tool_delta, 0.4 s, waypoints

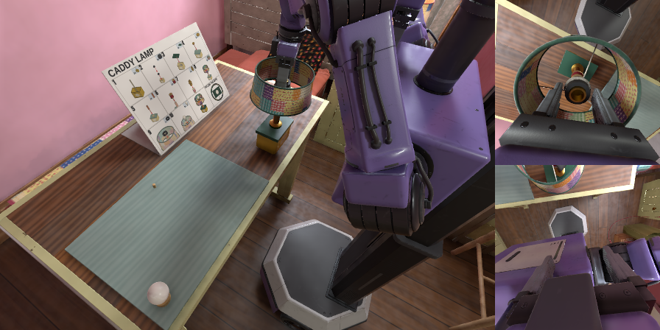R 343 270 600, 0 100 0, 46 0 89, 94. L 128 422 680, 0 100 -1, -28 -1 -96, 56. Base. Camera 1436, 4 77 64, 100 -5 0

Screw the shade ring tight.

R500500500 L500500502500500491473 B500500500
